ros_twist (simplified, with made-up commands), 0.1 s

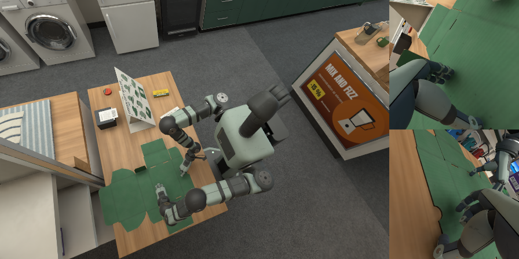R 320 -12 2, 12 7 -99, 79 60 14, 29, tips 14 10 91, 13 67 91, 5 37 63, -9 34 56. L 494 71 13, 5 -2 -100, -2 100 -2, 81, tips 14 7 103, 18 -89 104, 3 -90 105, -11 -90 102. Base. Camera 452 197 1197, -23 -35 -91, -93 36 9

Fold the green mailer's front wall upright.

right_twist: {linear: {x: 0.021, y: 0.003, z: -0.007}, angular: {x: 0.00, y: 0.00, z: 0.00}}
right_gripper: {position: 0.029}
right_thumb: {thumb_x: 0.000, thumb_y: 0.000, thumb_z: 0.000}
right_index: {index_x: 0.000, index_y: 0.000, index_z: 0.000}
right_middle: {middle_x: 0.000, middle_y: 0.000, middle_z: 0.000}
right_ring: {ring_x: 0.000, ring_y: 0.000, ring_z: 0.000}
left_twist: {linear: {x: 0.000, y: 0.000, z: 0.000}, angular: {x: 0.00, y: 0.00, z: 0.00}}
left_gripper: {position: 0.080}
left_thumb: {thumb_x: 0.000, thumb_y: 0.000, thumb_z: 0.000}
left_index: {index_x: 0.000, index_y: 0.000, index_z: 0.000}
left_middle: {middle_x: 0.000, middle_y: 0.000, middle_z: 0.000}
left_ring: {ring_x: 0.000, ring_y: 0.000, ring_z: 0.000}
cmd_vel: {linear: {x: 0.000, y: 0.000}, angular: {z: 0.00}}
